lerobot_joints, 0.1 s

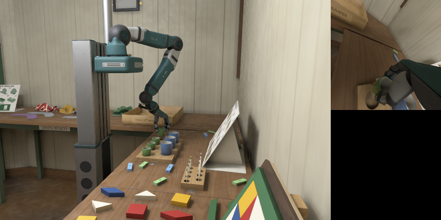R joints -39 88 131 -76 0, 252 175 78, 0 0 -100, 78 63 0, 38, tips 15 18 124, 22 71 125, 3 70 125. Torso joints 977. Base. Camera 444 -1296 456, -11 98 -17, 99 11 0
{"j1.pos": -39.1, "j2.pos": 88.2, "j3.pos": 130.9, "j4.pos": -76.3, "j5.pos": 0.2, "grip.pos": 39, "thumb_x.pos": 15.2, "thumb_y.pos": 17.5, "thumb_z.pos": 124.2, "index_x.pos": 21.7, "index_y.pos": 70.6, "index_z.pos": 125.1, "middle_x.pos": 3.3, "middle_y.pos": 70.3, "middle_z.pos": 125.3, "t1.pos": 977.2, "forward.pos": 0.0, "left.pos": 0.0, "turn_left.pos": 0.0}

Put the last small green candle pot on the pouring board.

{"j1.pos": -37.1, "j2.pos": 91.1, "j3.pos": 130.8, "j4.pos": -78.9, "j5.pos": 0.1, "grip.pos": 24, "thumb_x.pos": 17.2, "thumb_y.pos": 45.7, "thumb_z.pos": 116.8, "index_x.pos": 20.5, "index_y.pos": 54.5, "index_z.pos": 120.3, "middle_x.pos": 4.0, "middle_y.pos": 60.1, "middle_z.pos": 121.7, "t1.pos": 977.4, "forward.pos": 0.1, "left.pos": 0.0, "turn_left.pos": 0.0}
